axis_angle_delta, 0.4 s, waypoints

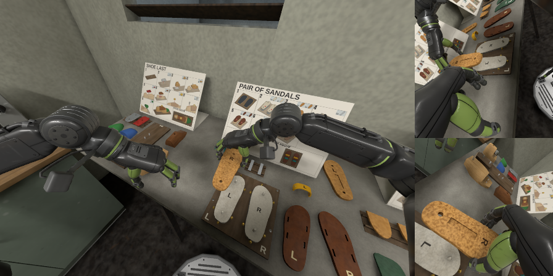R 421 -47 1011, 1 0 -100, 37 93 1, 67, tips 15 6 124, 24 87 125, 6 88 125, -10 43 56, -22 42 51. L 295 167 1046, -1 -2 -100, -20 98 -1, 75, tips 15 -2 124, 24 -92 126, 6 -92 125, -10 -41 66, -21 -39 60. Base. Head 4 42. Camera 109 16 1398, 73 5 -68, 8 -100 1

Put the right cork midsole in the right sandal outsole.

right position: -0.2 -0.7 0.1; rotation: 0.98 -0.18 -0.13 0.6; gripper: 5.2; thumb: 0.0 1.2 0.0; index: 0.0 -0.5 0.0; middle: 0.0 -0.7 0.0; ring: 0.0 0.0 0.0; little: 0.0 0.0 0.0
left position: -0.2 -0.8 0.2; rotation: 0.98 -0.21 -0.05 0.6; gripper: 7.5; thumb: 0.0 0.0 0.0; index: 0.0 0.0 0.0; ring: 0.0 0.0 -0.1; little: 0.0 0.0 0.0
base: -2.3 -5.6 -8.5
